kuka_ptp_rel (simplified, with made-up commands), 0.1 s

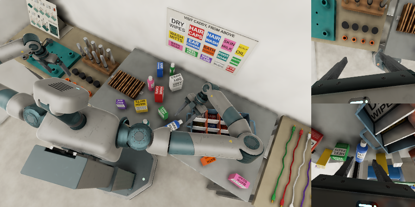R joints 102 87 -116 120 -57 90 72, 293 -397 913, -49 44 -75, -68 -73 1, 73. L joints 140 80 -131 131 -79 92 -132, 401 430 1004, 0 0 -100, 0 -100 0, 128. Torso joints 673. Base. Camera -82 -362 1890, 41 13 -90, 24 -97 -3

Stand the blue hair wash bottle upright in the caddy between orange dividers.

R: PTP_REL {A1 -0.02, A2 -0.35, A3 -1.78, A4 -0.43, A5 -0.20, A6 -1.58, A7 -0.82}
L: PTP_REL {A1 -0.21, A2 0.07, A3 -0.14, A4 0.07, A5 -0.28, A6 -0.22, A7 -0.01}
SET_torso({t1 2.2})
